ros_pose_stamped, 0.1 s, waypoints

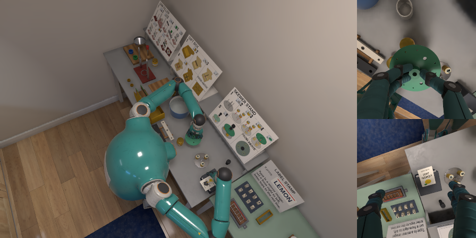R 360 -252 1033, 1 0 -100, 0 100 0, 126, tips 0 -75 146, 12 74 147, -12 74 147. L 371 107 936, 0 0 -100, 77 -64 0, 14, tips 0 14 145, 12 -15 146, -12 -18 146. Base. Camera -2 -432 2280, 20 45 -87, 96 -28 7
right_pose: {position: {x: 0.3598, y: -0.2520, z: 1.0325}, orientation: {x: 0.000, y: 1.000, z: 0.001, w: 0.004}}
right_gripper: {position: 0.1261}
right_thumb: {thumb_x: 0.0000, thumb_y: -0.0749, thumb_z: 0.1456}
right_index: {index_x: 0.0115, index_y: 0.0736, index_z: 0.1467}
right_middle: {middle_x: -0.0115, middle_y: 0.0736, middle_z: 0.1467}
left_pose: {position: {x: 0.3713, y: 0.1067, z: 0.9357}, orientation: {x: 0.906, y: 0.423, z: -0.002, w: 0.002}}
left_gripper: {position: 0.0140}
left_thumb: {thumb_x: 0.0000, thumb_y: 0.0145, thumb_z: 0.1451}
left_index: {index_x: 0.0115, index_y: -0.0155, index_z: 0.1461}
left_middle: {middle_x: -0.0115, middle_y: -0.0178, middle_z: 0.1460}
base: {forward: 0.0000, left: 0.0000, turn_left: 0.000}

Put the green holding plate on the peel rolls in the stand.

right_pose: {position: {x: 0.3602, y: -0.2525, z: 1.0331}, orientation: {x: 0.000, y: 1.000, z: 0.001, w: 0.003}}
left_pose: {position: {x: 0.3717, y: 0.1065, z: 0.9357}, orientation: {x: 0.907, y: 0.421, z: -0.005, w: -0.001}}
left_gripper: {position: 0.0003}
left_thumb: {thumb_x: 0.0000, thumb_y: 0.0043, thumb_z: 0.1410}
left_index: {index_x: 0.0115, index_y: -0.0066, index_z: 0.1428}
left_middle: {middle_x: -0.0115, middle_y: -0.0070, middle_z: 0.1421}
base: {forward: 0.0040, left: -0.0129, turn_left: -0.011}
